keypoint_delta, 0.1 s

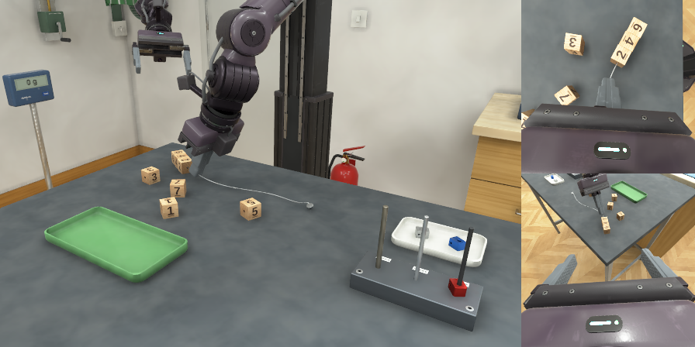R -238 168 1069, 22 52 -82, -94 -10 -31, 110. L -122 310 762, -38 88 30, 63 0 78, 0. Camera 334, 0 39 92, 100 0 0

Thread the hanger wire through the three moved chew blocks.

R500500500500500500500500500 L500500499
